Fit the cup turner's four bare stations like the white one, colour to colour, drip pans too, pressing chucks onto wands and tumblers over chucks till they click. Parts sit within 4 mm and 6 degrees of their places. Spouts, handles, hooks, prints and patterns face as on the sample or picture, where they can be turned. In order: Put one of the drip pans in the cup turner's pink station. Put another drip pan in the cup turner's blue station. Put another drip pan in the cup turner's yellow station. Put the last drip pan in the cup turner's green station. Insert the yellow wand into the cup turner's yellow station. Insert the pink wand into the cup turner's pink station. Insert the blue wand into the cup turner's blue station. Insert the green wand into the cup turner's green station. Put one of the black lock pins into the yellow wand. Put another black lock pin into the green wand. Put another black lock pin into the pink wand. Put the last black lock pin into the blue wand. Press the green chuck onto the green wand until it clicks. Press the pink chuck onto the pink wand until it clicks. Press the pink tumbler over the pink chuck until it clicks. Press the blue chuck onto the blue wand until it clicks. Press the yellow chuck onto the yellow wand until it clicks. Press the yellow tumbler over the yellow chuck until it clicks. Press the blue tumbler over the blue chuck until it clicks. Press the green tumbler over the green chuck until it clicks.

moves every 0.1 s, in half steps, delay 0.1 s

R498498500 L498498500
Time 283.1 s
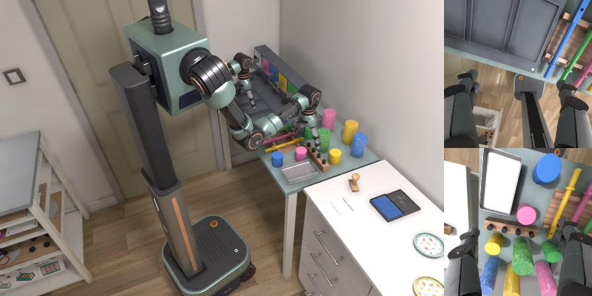C541 R569747532500600500444500583126t500425646i512574647m488574647e504699488 L506747616500600500556500417126t500575645i512426647m488426647e440699572

B500500498
B499499491
B499499482
B498498472
B497497463
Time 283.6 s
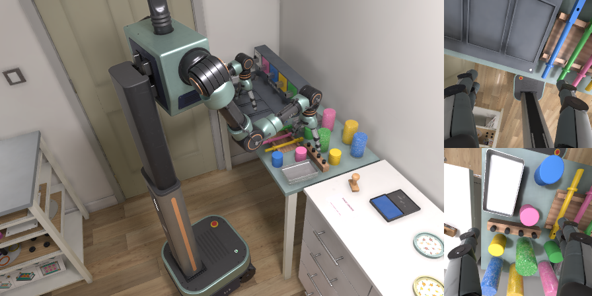C541 R570747529500600500446500584126t500425646i512574647m488574647e503699486 L508747614500600500554500416126t500575645i512426647m488426647e441699572

B496497455
B496497447
B496496441
B495495433
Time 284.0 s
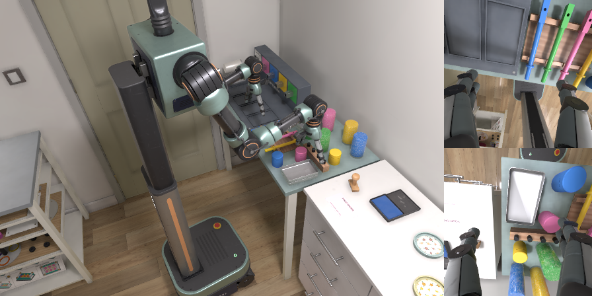C541 R570747509500600500457500590126t500425646i512574647m488574647e499699475 L520747601500600500544500410126t500575645i512426647m488426647e448699568

B494495428
B494495422
B494494418
B493494416
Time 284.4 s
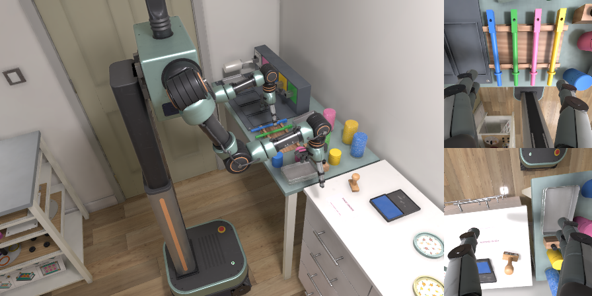C541 R566747477500600500476500597126t500425646i512574647m488574647e489699459 L536747578500600500524500403126t500575645i512426647m488426647e459699560

B493494416
B493495416
B494495414
B494495416
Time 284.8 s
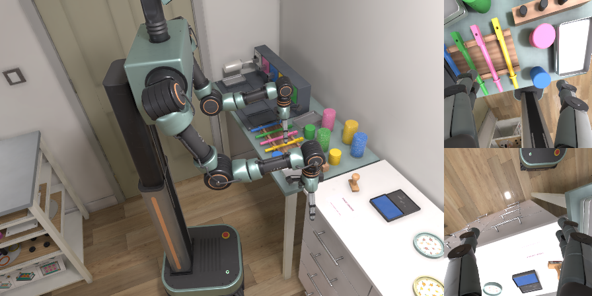C541 R552747441500600500501500600126t500425646i512574647m488574647e473699442 L548747546500600500500500400126t500575645i512426647m488426647e469699548

B494494420
B494494422
B494495429
B495496434
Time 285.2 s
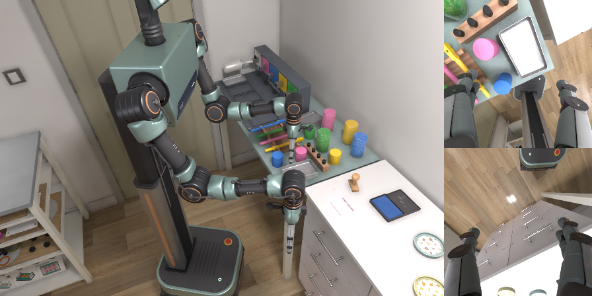C541 R532747411500600500524500597126t500425646i512574647m488574647e455699430 L552747514500600500476500403126t500575645i512426647m488426647e475699535

B495496441
B496497448
B496497455
B497498463
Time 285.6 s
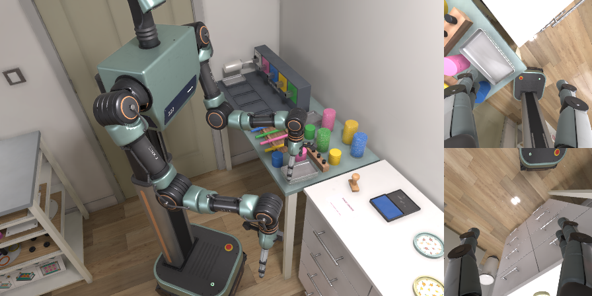C541 R511747392500600500541500591126t500425646i512574647m488574647e439699425 L549747490500600500459500409126t500575645i512426647m488426647e478699524

B498498472
B499498481
B500499491
hold
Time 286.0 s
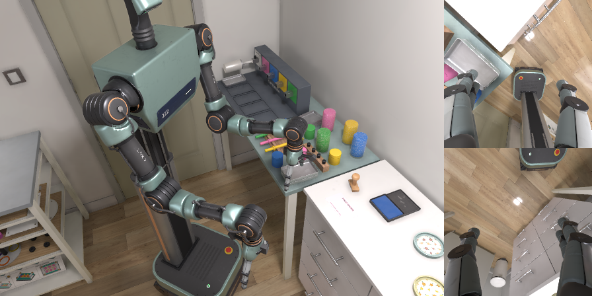C541 R500747384500600500549500587126t500425646i512574647m488574647e431699423 L547747478500600500451500413126t500575645i512426647m488426647e478699518

hold
hold
hold
hold
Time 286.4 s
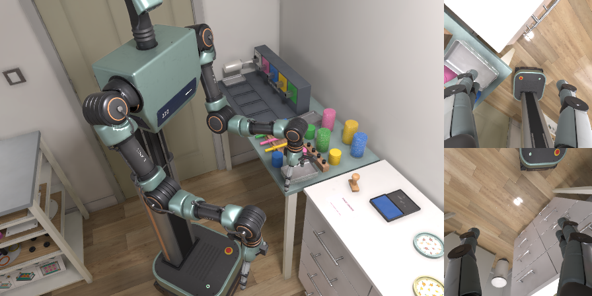C541 R500747384500600500549500587126t500425646i512574647m488574647e431699423 L547747478500600500451500413126t500575645i512426647m488426647e478699518

hold
hold
hold
L504504511500494500500t500494500i500506500m500506500
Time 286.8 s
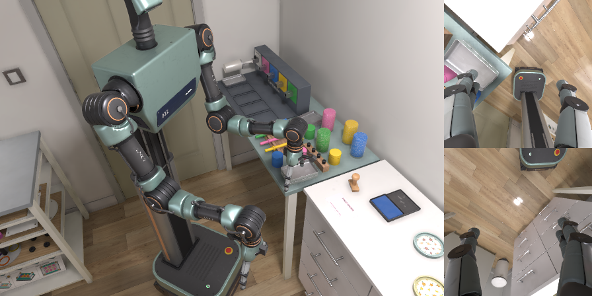C541 R500747384500600500549500587126t500425646i512574647m488574647e431699423 L547747478500600500451500413126t500575645i512426647m488426647e478699518

L507510524500486500500t500488500i500512500m500512500
L512518539500476500500t500488500i500512500m500512500
L517524551500470500500t500490500i500510500m500510500
L522530560500464500500t500499501i500502501m500502501
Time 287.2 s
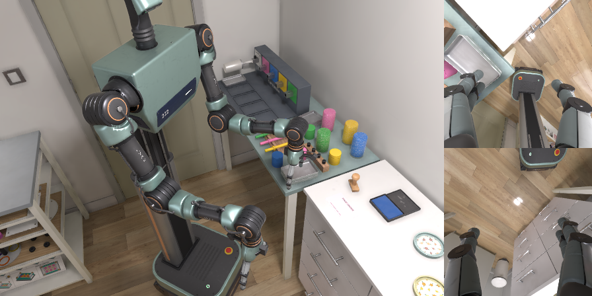C541 R500747384500600500549500587126t500425646i512574647m488574647e431699423 L548749482500600500459500409111t500565646i512437647m488437647e480700522

L525530563500462500500t500488503i500510502m500510502
L525530563500460498500t500501499i500502499m500502499
L524530560500462500500t500500499i500501499m500501499
L522532560498462500500t500501499i500499499m500499499
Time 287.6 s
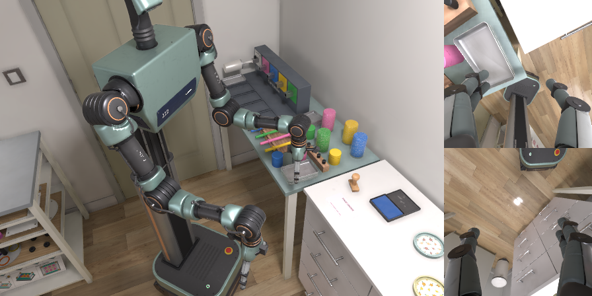C541 R500747384500600500549500587126t500425646i512574647m488574647e431699423 L554756495500600500486500401095t500556648i512445648m488445648e484701533

L522530560498462500500t500484501i500511501m500511501
L520532560500462500500t500499499i500499500m500499500
L517530551500466498500
L512526539500472498500
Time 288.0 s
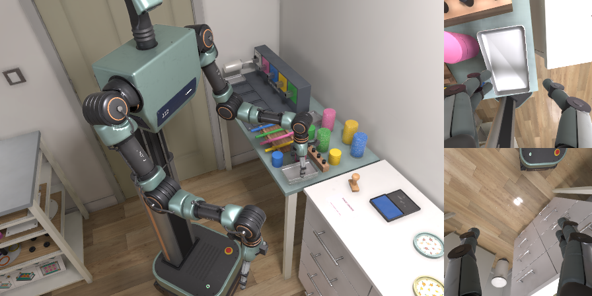C541 R500747384500600500549500587126t500425646i512574647m488574647e431699423 L558763507499600500513500401085t500551647i512449648m488449648e488701544

L507520524500482500500i500497499m500497499
L502510509500492500500
Lt500501500
hold
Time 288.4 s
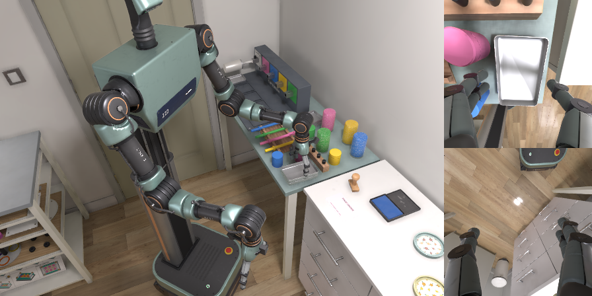C541 R500747384500600500549500587126t500425646i512574647m488574647e431699423 L560768513500600500528500404099t500558645i512443647m488443647e489700548

hold
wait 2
L496496501
hold
hold
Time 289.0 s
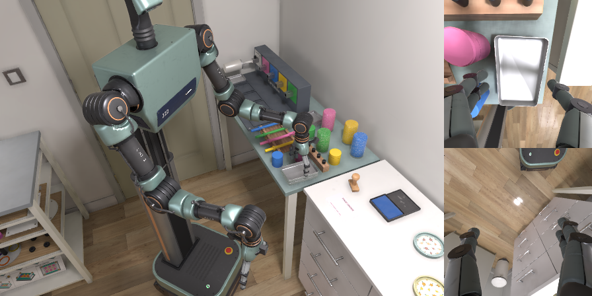C541 R500747384500600500549500587126t500425646i512574647m488574647e431699423 L560767513500600500527500404100t500559645i512442647m488442647e489700548

hold
L498504500500498500500
L498512498
L498518498
L498522500
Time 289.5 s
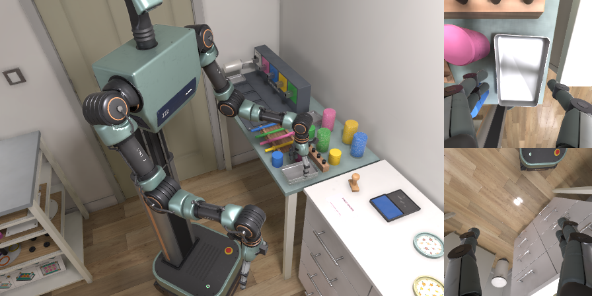C541 R500747384500600500549500587126t500425646i512574647m488574647e431699423 L560769512500600500528500404100t500559645i512442647m488442647e489700547

L498518500
L498512500
hold
L498500502
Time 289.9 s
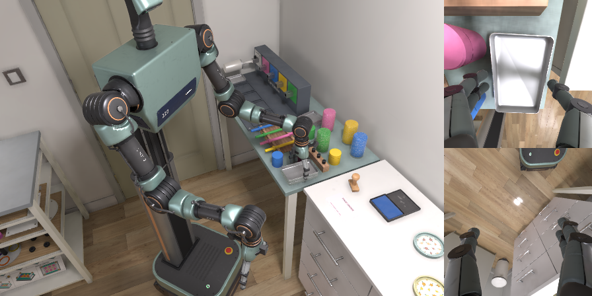C541 R500747384500600500549500587126t500425646i512574647m488574647e431699423 L560773512500600500528500404100t500559645i512442647m488442647e489700546

hold
hold
L498500500t500494500i500505500m500505500
hold
Li500505500m500505500
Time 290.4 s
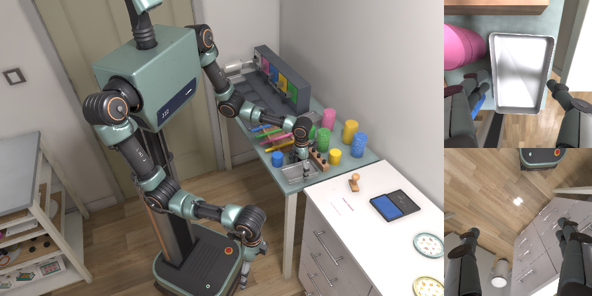C541 R500747384500600500549500587126t500425646i512574647m488574647e431699423 L560773512500600500528500404098t500558645i512443646m488443646e489700546

Li500505500m500505500
hold
Lt500502500i500501500m500501500
Lt500497501i500503501m500503501
L498496502t500490501i500507501m500507501
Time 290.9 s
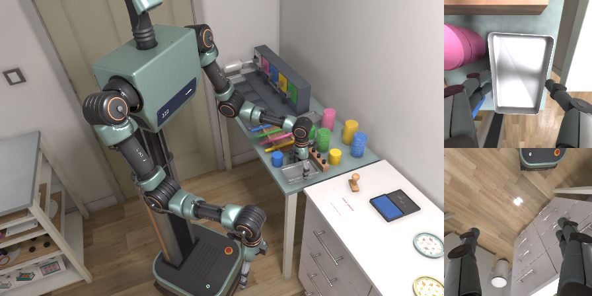C541 R500747384500600500549500587126t500425646i512574647m488574647e431699423 L560773512500600500528500404089t500555645i512449646m488449646e489700546

L498482502t500486500i500511500m500511500
L498464502
L498452502500510500500t500486500i500512500m500512500
L495450503500522502500
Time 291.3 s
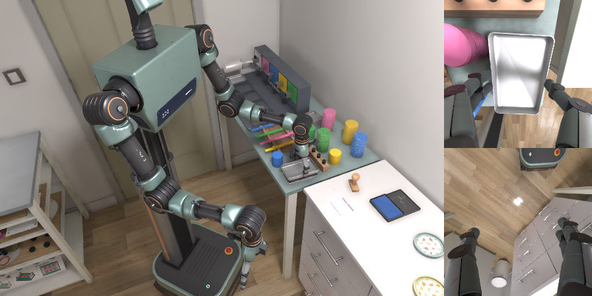C541 R500747384500600500549500587126t500425646i512574647m488574647e431699423 L560769512500600500528500404086t500553646i512451647m488451647e489700547

L494450511497532503500t500486500
L492454519497536503500
L492462529498538502500t500487500i500509500m500509500
L492470535498538502500t500488500
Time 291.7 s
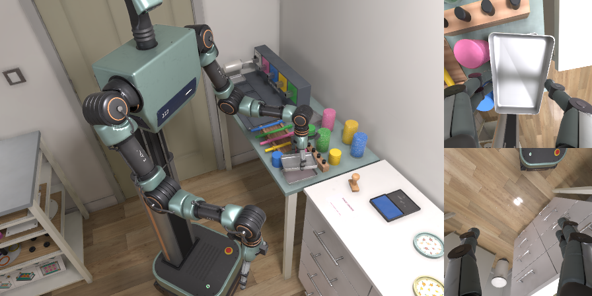C541 R500747384500600500549500587126t500425646i512574647m488574647e431699423 L559759515498600498505499400085t500553646i512451647m488451647e489700551

L493478541496538501500t500489500i500508500m500508500
L494484546496540501500t500490500
L493490550496540501500i500507500m500507500
L490494553496538501500t500490500
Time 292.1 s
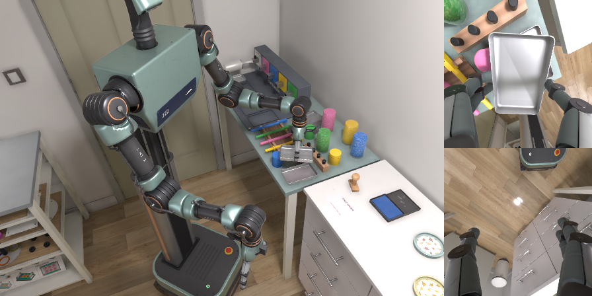C541 R500747384500600500549500587126t500425646i512574647m488574647e431699423 L558755524497600497476496403086t500554646i512451647m488451647e489698562

L489496557496538499500t500491500
L491498557496538499500
L489500559496538499500
L489502559496540499500i500506500m500506500
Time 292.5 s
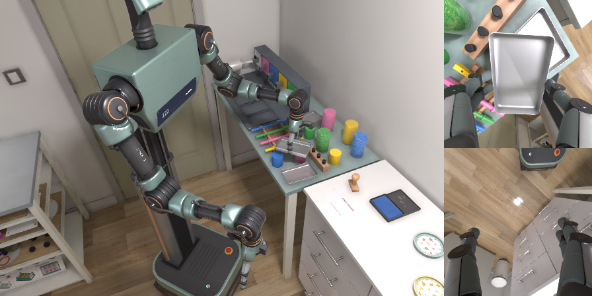C541 R500747384500600500549500587126t500425646i512574647m488574647e431699423 L557755534496600495454494412086t500554645i512451647m488451647e489694575

L489504561496540499500
L489504561494538499500
L487504559494538499500
L487504559496540499500
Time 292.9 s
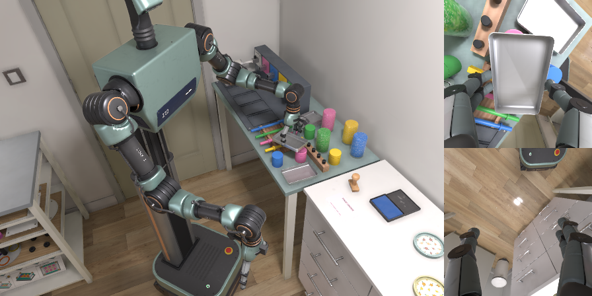C541 R500747384500600500549500587126t500425646i512574647m488574647e431699423 L554756548495600493428491431086t500554645i512451647m488451647e488686588

L489504559496538499500
L489502559496538499500
L489502561497540497500
L487502559497538497500
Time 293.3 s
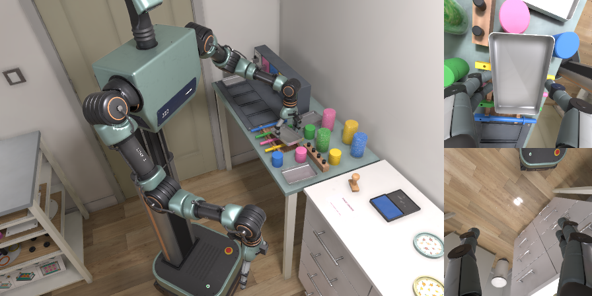C541 R500747384500600500549500587126t500425646i512574647m488574647e431699423 L552758560493599491411490455086t500554645i512451647m488451647e488677599

L487502559496538499500
L489502559496540499500
L489504559496540499500
L487504559496538499500
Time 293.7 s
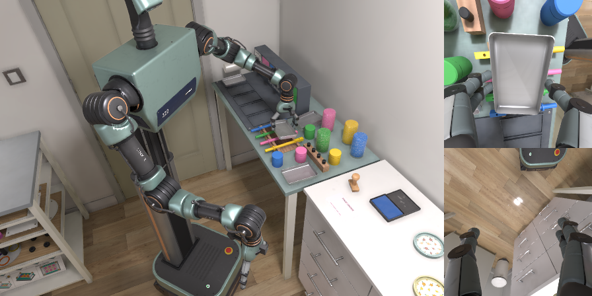C541 R500747384500600500549500587126t500425646i512574647m488574647e431699423 L550759573492599491402490482086t500554645i512451647m488451647e489668606

L487502559497538497500
L487502559497540497500
L487502561496540499500
L485502558496538499500
